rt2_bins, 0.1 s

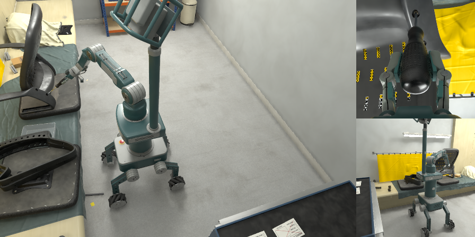R 458 -552 333, 80 -1 -60, 4 100 4, 31. Base. Camera 192 1013 1569, -28 -59 -75, -94 33 9

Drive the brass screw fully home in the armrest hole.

0 131 128 126 128 128 128 255 128 128 128
